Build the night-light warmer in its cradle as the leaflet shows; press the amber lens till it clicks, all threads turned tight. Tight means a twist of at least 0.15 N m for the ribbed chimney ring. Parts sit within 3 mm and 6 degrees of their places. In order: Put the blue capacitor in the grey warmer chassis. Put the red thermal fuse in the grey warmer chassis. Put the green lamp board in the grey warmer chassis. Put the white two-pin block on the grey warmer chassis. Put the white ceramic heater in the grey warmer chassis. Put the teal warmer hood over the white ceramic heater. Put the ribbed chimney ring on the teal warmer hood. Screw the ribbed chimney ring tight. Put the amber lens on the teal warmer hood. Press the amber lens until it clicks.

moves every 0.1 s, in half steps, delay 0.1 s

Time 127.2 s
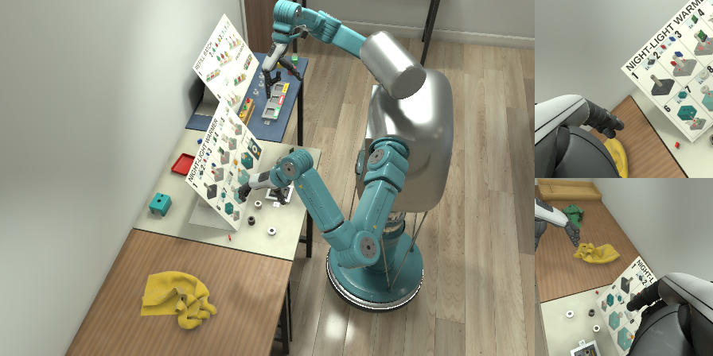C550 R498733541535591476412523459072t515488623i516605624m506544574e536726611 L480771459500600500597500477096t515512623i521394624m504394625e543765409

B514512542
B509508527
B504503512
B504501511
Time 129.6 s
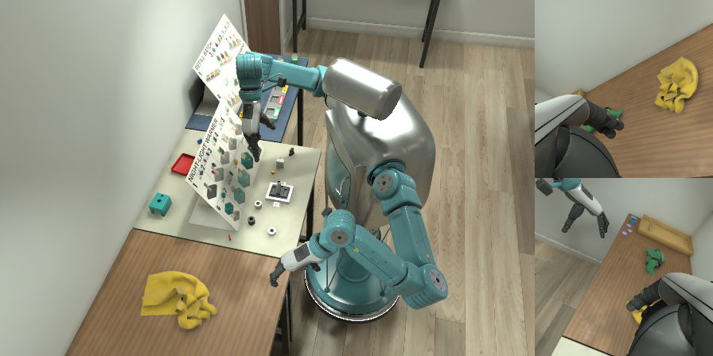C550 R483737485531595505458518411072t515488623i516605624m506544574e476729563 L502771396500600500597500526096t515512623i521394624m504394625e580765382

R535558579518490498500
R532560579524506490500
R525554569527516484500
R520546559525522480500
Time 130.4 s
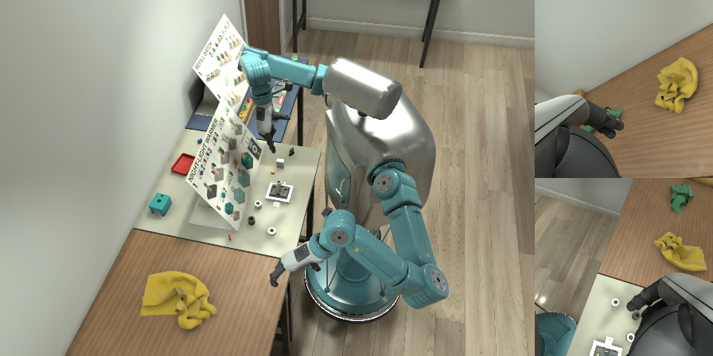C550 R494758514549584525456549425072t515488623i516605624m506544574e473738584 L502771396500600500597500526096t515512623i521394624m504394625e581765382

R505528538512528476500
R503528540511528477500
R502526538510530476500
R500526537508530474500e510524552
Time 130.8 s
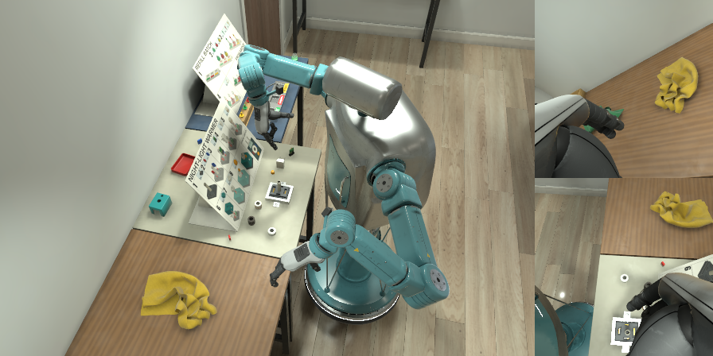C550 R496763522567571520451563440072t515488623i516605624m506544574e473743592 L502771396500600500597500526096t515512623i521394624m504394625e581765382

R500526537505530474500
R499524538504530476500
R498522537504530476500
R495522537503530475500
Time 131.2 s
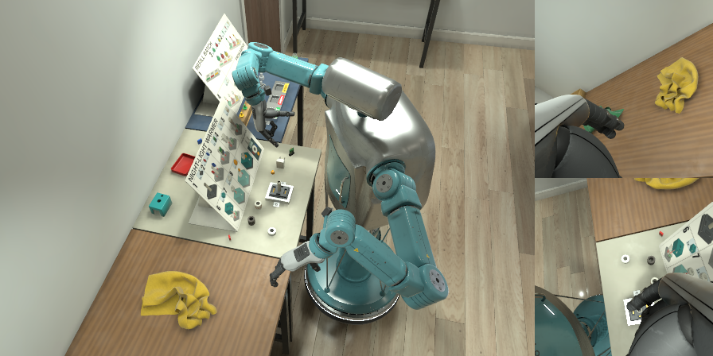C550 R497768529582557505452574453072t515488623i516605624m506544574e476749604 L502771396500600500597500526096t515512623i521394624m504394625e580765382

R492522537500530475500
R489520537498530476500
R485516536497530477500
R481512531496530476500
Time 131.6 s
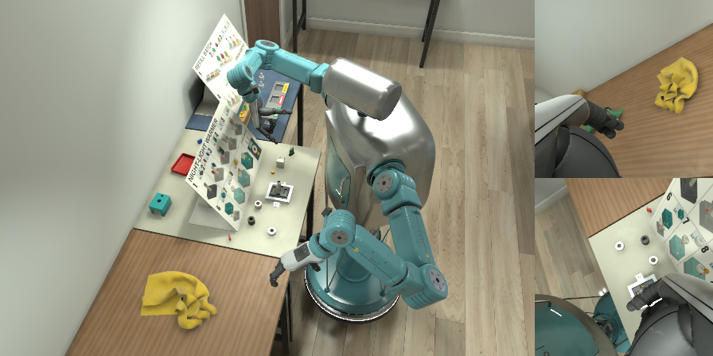C550 R495772536590541486457582463072t515488623i516605624m506544574e482756616 L502771396500600500597500526096t515512623i521394624m504394625e580765382

R475508526494530477500
R469504520493530476500
R466498514491530477500
R468494510490532479500
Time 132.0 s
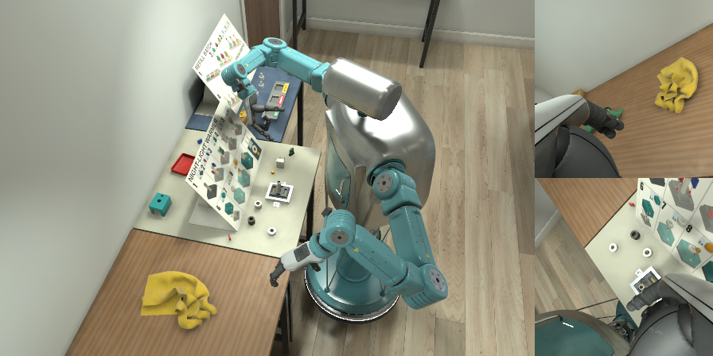C550 R490772540590524464464587468072t515488623i516605624m506544574e490760626 L502771396500600500597500526096t515512623i521394624m504394625e580765382

R468490505490532479500
R469488500488530480500
R470488496486530480500
R472488495486532480500
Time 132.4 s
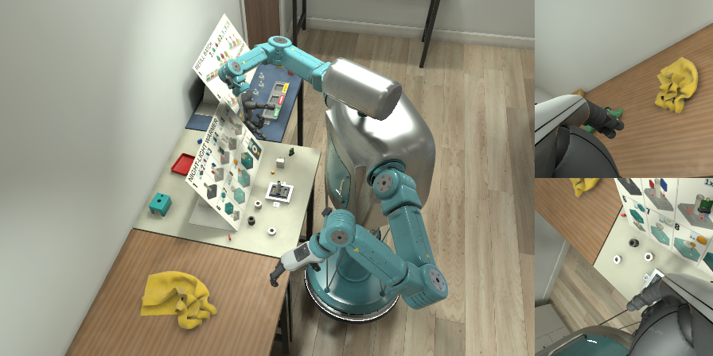C550 R483769540582507443470590468072t515488623i516605624m506544574e495762631 L502771396500600500597500526096t515512623i521394624m504394625e580765382

R472486495484532482500
R473486493483532483500
R474486492483532483500
R474484489481532485500
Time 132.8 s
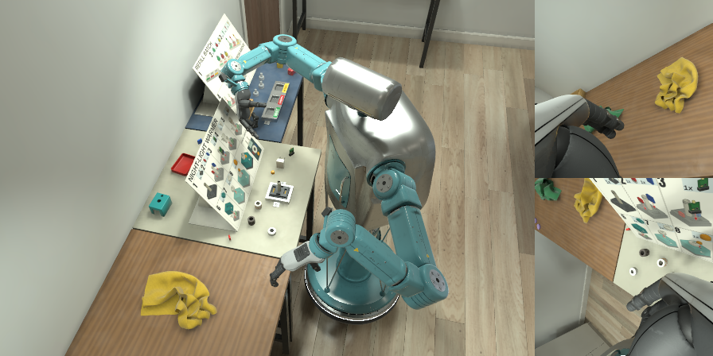C550 R476766538566490426474589464072t515488623i516605624m506544574e500763635 L502771396500600500597500526096t515512623i521394624m504394625e580765382

R474482489481532487500
R476482488481530487500
R474484486479532487500
R474484483477532489500
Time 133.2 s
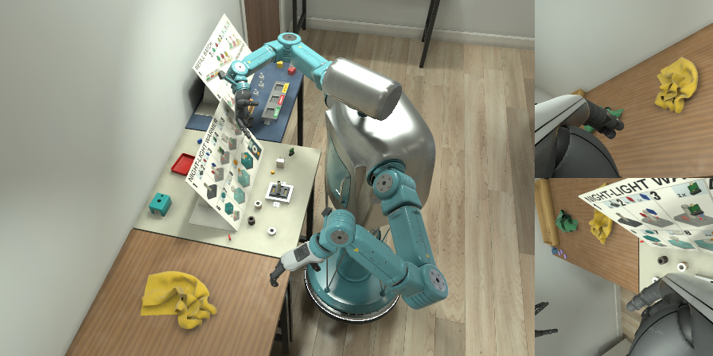C550 R470762535547473416474587457072t515488623i516605624m506544574e505764638 L502771396500600500597500526096t515512623i521394624m504394625e580765382

R474482483477532492500
R473480482479532493500
R472480480479532493500
R471478478476532493500
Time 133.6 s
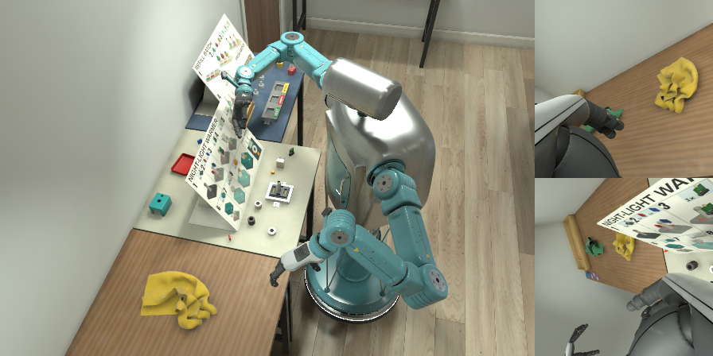C550 R463757531525457413468581451072t515488623i516605624m506544574e508764640 L502771396500600500597500526096t515512623i521394624m504394625e580765382

R470476476476532496500
R469476475477532497500
R467474473476532499500
R466472469476532499500
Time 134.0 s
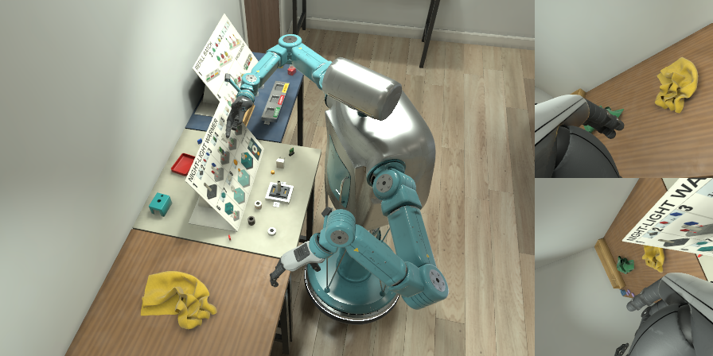C550 R456751526504442419458573446072t515488623i516605624m506544574e506766639 L502771396500600500597500526096t515512623i521394624m504394625e580765382

R463468466477532500500
R457464464477532503500e449546452
R451460458477532503500e438552434
R446456452477532503500e434546421
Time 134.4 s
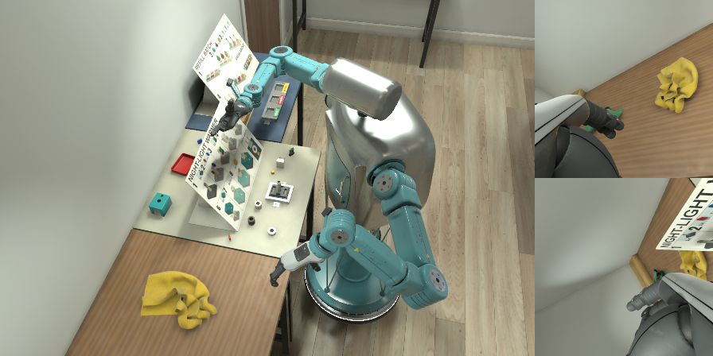C550 R449745521490430429446564445072t515488623i516605624m506544574e498774631 L502771396500600500597500526096t515512623i521394624m504394625e580765382

R451456455482526504500e441530423
R460464464489518503500e455516437
R476480479493510501500e474506463
Re489500486
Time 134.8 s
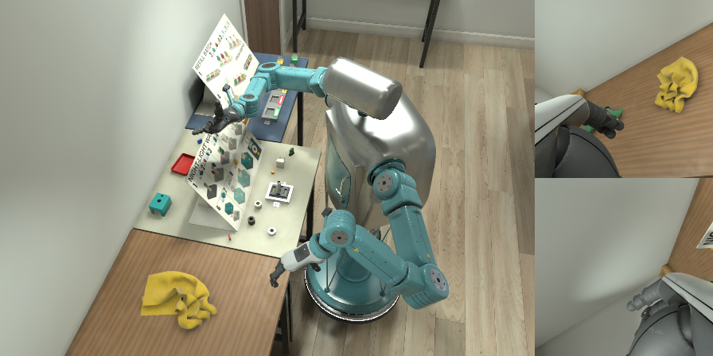C550 R437735512480421442434555449072t515488623i516605624m506544574e486781617 L502771396500600500597500526096t515512623i521394624m504394625e581765382

R500498500500500500500
hold
R500498500
hold
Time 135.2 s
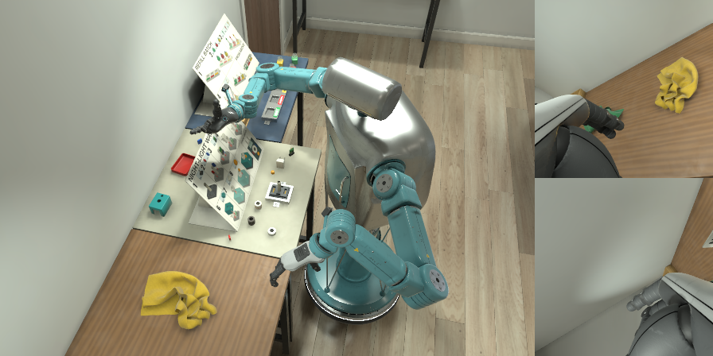C550 R437735511479421442434555449072t515488623i516605624m506544574e484780615 L502771396500600500597500526096t515512623i521394624m504394625e580765382

R500492500501502499500
R500474500504504496500
R494452503508508494500
R483434506510512493500
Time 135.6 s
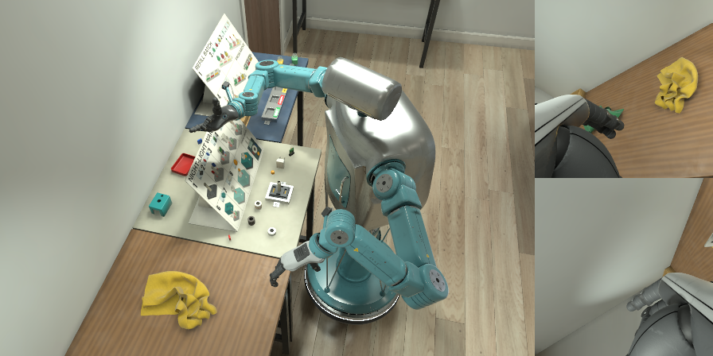C550 R437731511477423441434557451072t515488623i516605624m506544574e483777615 L502771396500600500597500526096t515512623i521394624m504394625e580765382

R463442515511516489500
R438472526513518487500
R445486542514520486500
R486478551513518484500
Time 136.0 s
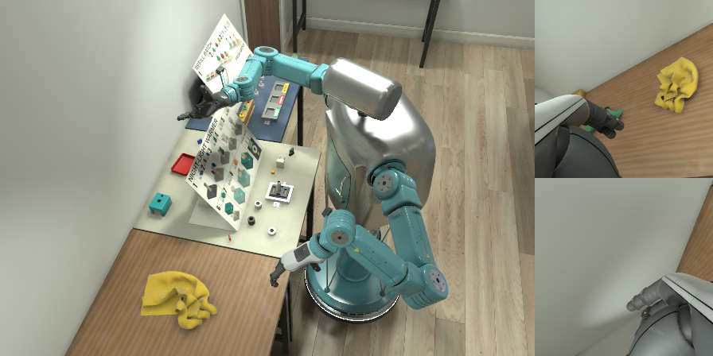C550 R427723515464430438434566464072t515488623i516605624m506544574e482762616 L502771396500600500597500526096t515512623i521394624m504394625e580765382

R532456545510518484500
R558436529508518483500
R569424515508518483500
R571420508508518483500
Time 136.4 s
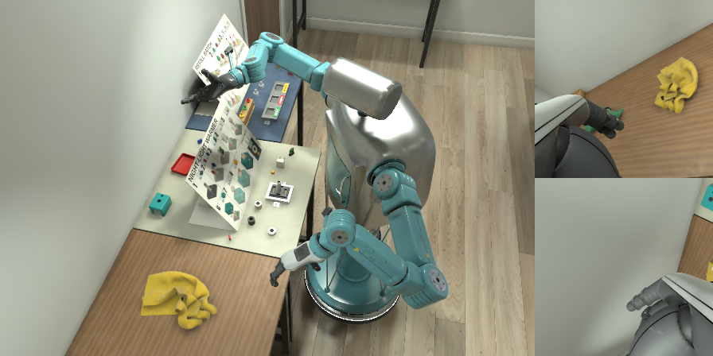C550 R433713524448439440438575477072t515488623i516605624m506544574e486751621 L502771396500600500597500526096t515512623i521394624m504394625e580765382

R562428505507516484500
R550442504504512487500
R531462503500508492500
R513482501
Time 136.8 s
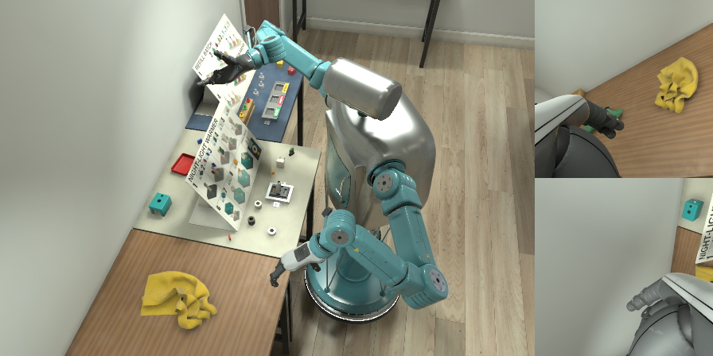C550 R444700525437447443444582486072t515488623i516605624m506544574e487736616 L502771396500600500597500526096t515512623i521394624m504394625e580765382

hold
R499500499500500500500
hold
R500500500 B500501500
B507507500
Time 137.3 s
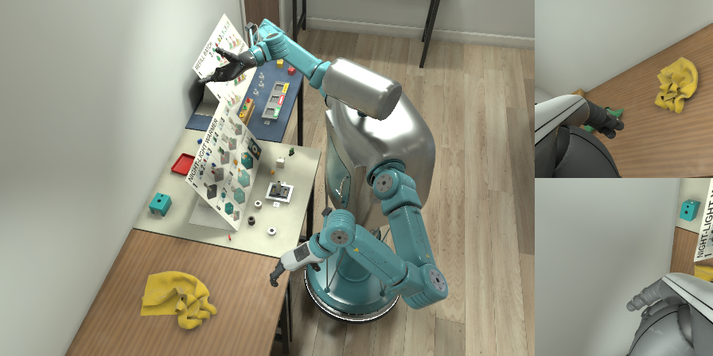C550 R446698525436448444445582487072t515488623i516605624m506544574e487734614 L502771396500600500597500526096t515512623i521394624m504394625e580765382

B517517500
B528528501
B533533502
B531532502
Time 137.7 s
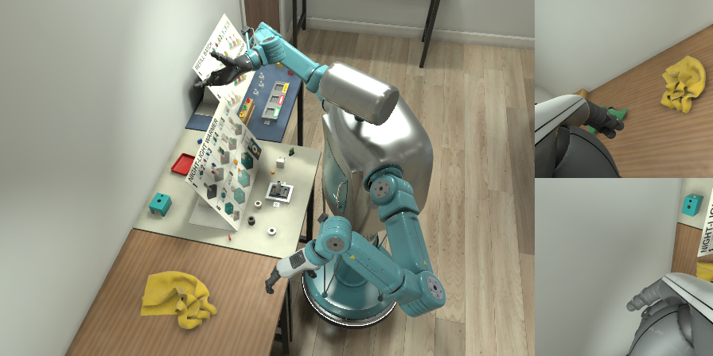C550 R441698517436448444445582487072t515488623i516605624m506544574e482734606 L498770388500600500597500526096t515512623i521394624m504394625e576765374

B524524501
B512512500
hold
hold
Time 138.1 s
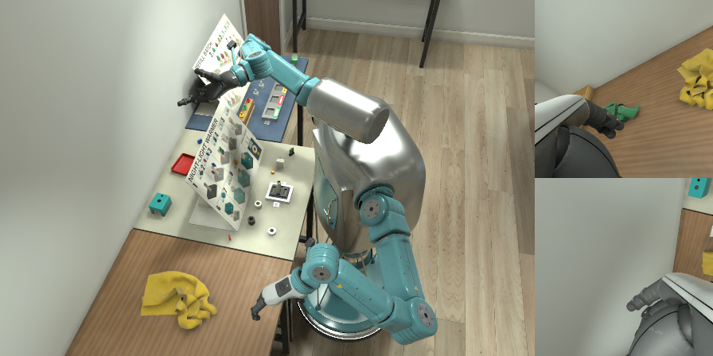C550 R433698502436448444445583487072t515488623i516605624m506544574e474734593 L490771374500600500597500526096t515512623i521394624m504394625e569765360

hold
hold
hold
hold
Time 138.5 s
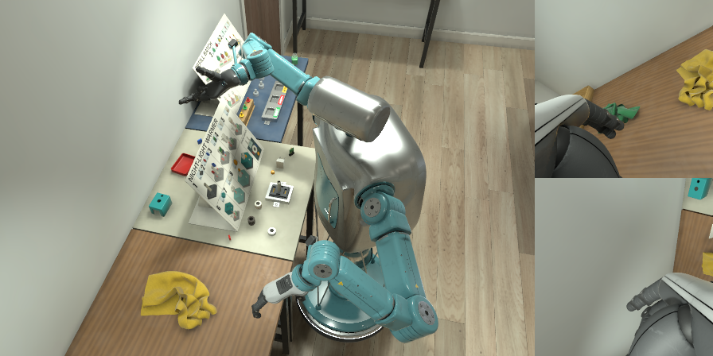C550 R434698504436448444445582487072t515488623i516605624m506544574e474734593 L491771375500600500597500526096t515512623i521394624m504394625e569765361

hold
hold
hold
hold
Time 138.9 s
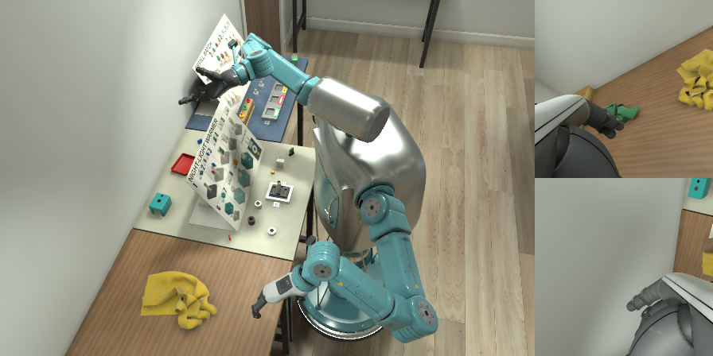C550 R434698504436448444445582486072t515488623i516605624m506544574e474734593 L491771375500600500597500526096t515512623i521394624m504394625e569765361

R492514506501502496500t500504501i500491502
R482532513504506493500t500509501i500486501
R469554523507510487500t500511501i500484501
R461568532508514483500t500513501i500488500
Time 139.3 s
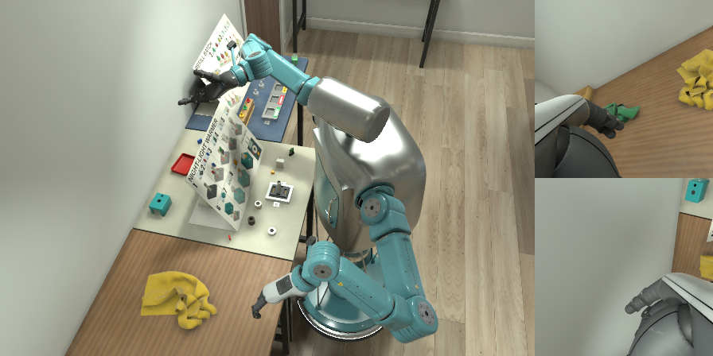C550 R433700504434450444446584488067t515490624i516601625m506544574e474735594 L491771375500600500597500526096t515512623i521394624m504394625e569765361

R457578539510518476500t500512500i500488500
R455582543510522473500t500512500i500488500
R458582546510524470500t500511500i500488500
R461578546508524469500t500511500i500495500
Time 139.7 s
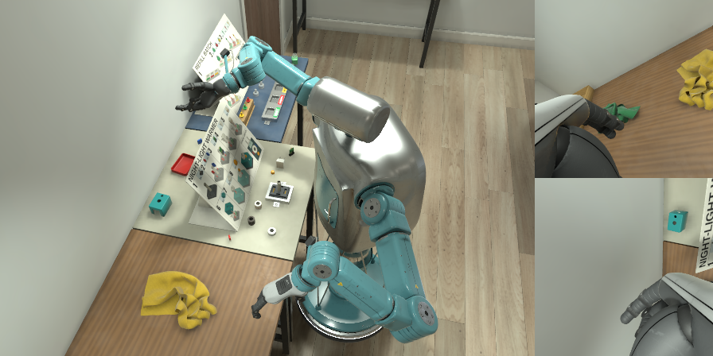C550 R423717513420465451460592500041t515506625i516581625m506544574e475740597 L491771375500600500597500526096t515512623i521394624m504394625e569765361

R464574546505526469500t500510500i500496500
R468570544504526470500t500502500i500496500
R471566544501526470500t501510498i501485497m500500497
R474562544501526470500t500502500i500499500m500499500
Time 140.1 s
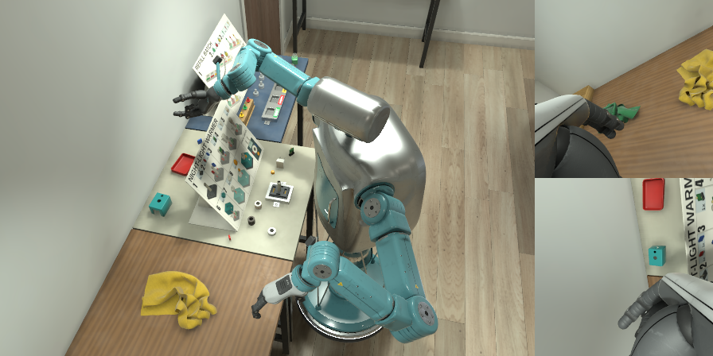C550 R415734523407486465482598509026t515517625i516574625m506544574e474743598 L491771375500600500597500526096t515512623i521394624m504394625e569765361

R475558543500528472500t500507499i500496499m500499500
R476556541497528472500t499499500i499507501m500500502e496504496
R479554541494528472500t499499500e497502497
R481550543493528473500
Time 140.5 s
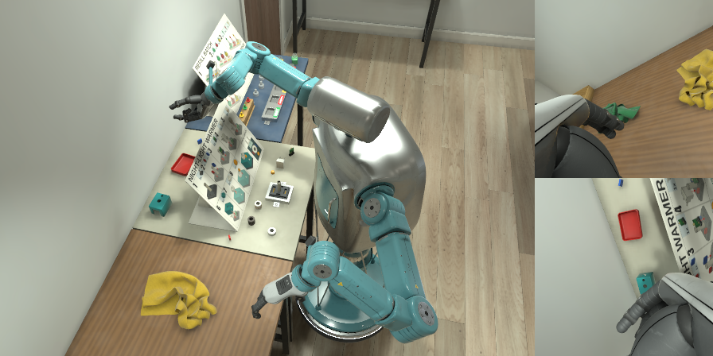C550 R409748533401506484505599510018t515523624i516569625m506543574e473745597 L491771375500600500597500526096t515512623i521394624m504394625e569765361

R482548541494530475500
R483548540493530476500
R483546540490530476500
R485544541490530476500
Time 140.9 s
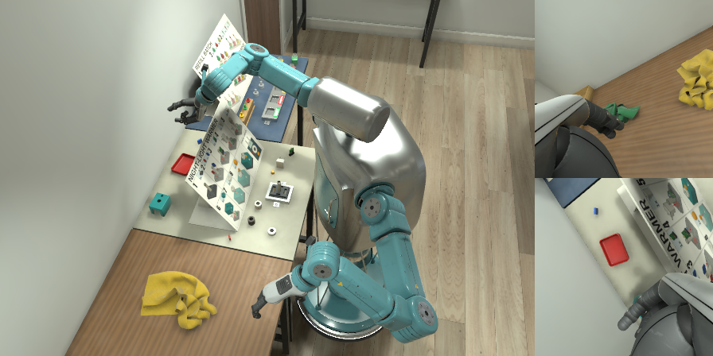C550 R405759542403524504524597501022t515521624i515573625m506544574e472746596 L491771375500600500597500526096t515512623i521394624m504394625e569765361

R486542540488530477500
R488542538487530479500
R489540540486532480500
R489540540487532482500
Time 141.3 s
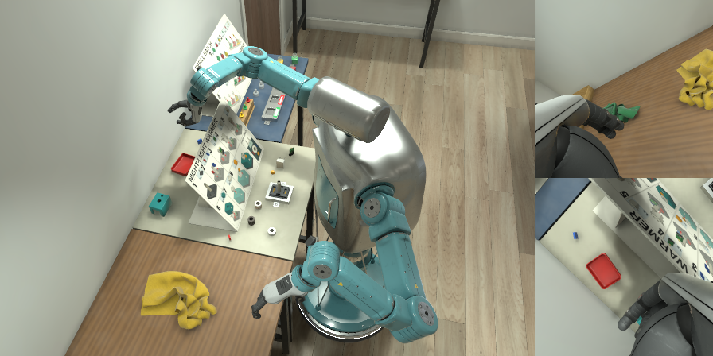C550 R403768551411541521539591486022t515521624i515573625m506544574e471749596 L491771375500600500597500526096t515512623i521394624m504394625e569765361

R491538538487532482500
R492538537486532483500
R492534537484532485500
R493534538484532485500
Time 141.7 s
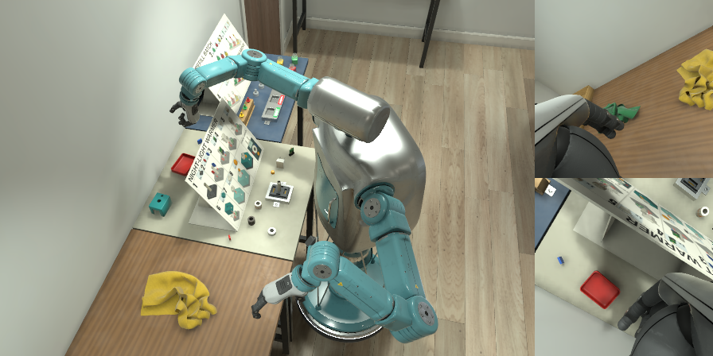C550 R401777560424555536545583467022t515521624i515573625m506544574e471751595 L491771375500600500597500526096t515512623i521394624m504394625e569765361

R495534537484532487500
R495534537484534487500
R495534537484534487500
R495532534484534487500
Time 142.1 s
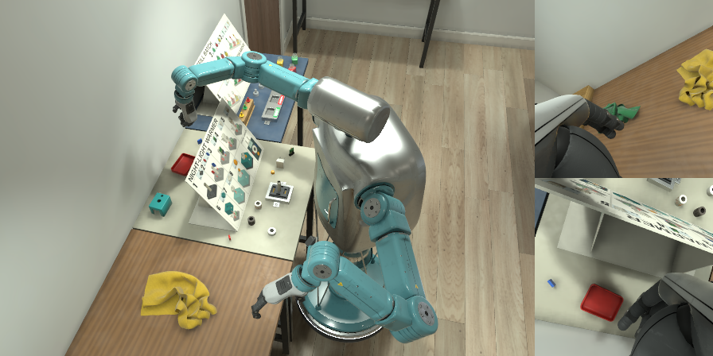C550 R401784567438565544543575450022t515521624i515573625m506544574e471754596 L491771375500600500597500526096t515512623i521394624m504394625e569765361

R498534534484534490500e503504506
R498532534484534490500
R498530534483534492500
R499532533483534492500
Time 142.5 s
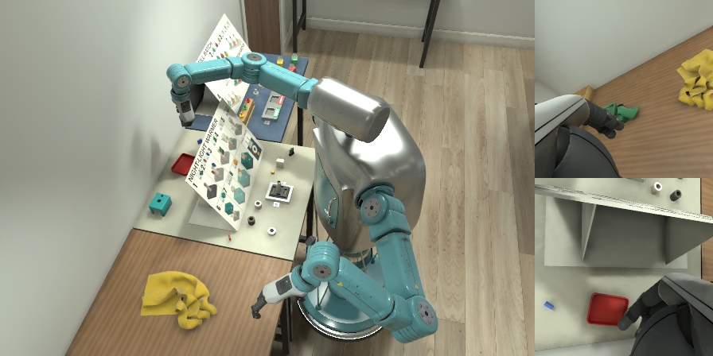C550 R401792576458576549532563430022t515521624i515573625m506544574e471755597 L491771375500600500597500526096t515512623i521394624m504394625e569765361

R499532533484534493500
R499532533484534493500
R500532531483534492500
R500532531484534493500
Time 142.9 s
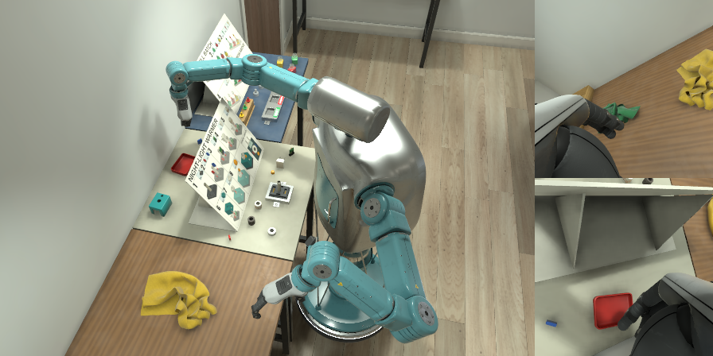C550 R401798582473583548518554418022t515521624i515573625m506544574e472758598 L491771375500600500597500526096t515512623i521394624m504394625e569765361

R500532528483534495500
R502530527483534495500
R500532525483534495500
R500532525484534496500
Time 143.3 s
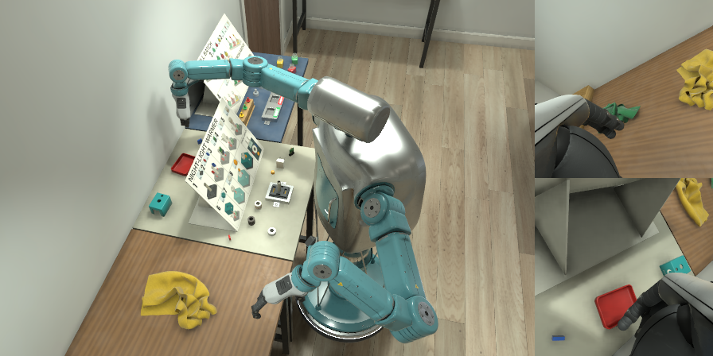C550 R402805588489590542499542409022t515521624i515573625m506544574e472761599 L491771375500600500597500526096t515512623i521394624m504394625e569765361

R502532524484536496500
R504534524483536495500
R503534523483534497500
R502534521483534497500
